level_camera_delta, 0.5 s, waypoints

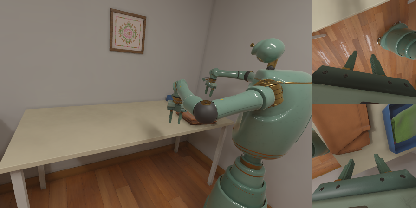R 545 332 1487, -5 99 9, -34 -10 94, 60. L 153 379 861, -1 100 0, 100 1 -3, 40. Base. Camera 564, 3 31 95, 99 -11 0

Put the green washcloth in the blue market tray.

done
